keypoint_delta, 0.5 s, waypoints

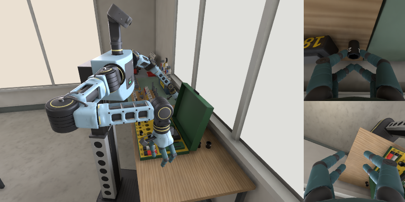R 35 496 486, 3 100 -1, -56 2 83, 43, tips 19 -30 131, 19 29 131, -19 29 131, -19 -30 131. L 277 765 1487, 52 85 10, -19 0 98, 23, tips 19 18 131, 19 -21 131, -19 -6 127, -19 5 127. Base. Camera 812, 0 45 89, 100 1 0

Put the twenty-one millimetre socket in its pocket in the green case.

R501500500502500497497500504t500501500m500500500r500500500 L500416499501500486496500515t500484494i500524490m500509495r500493497 B500500500
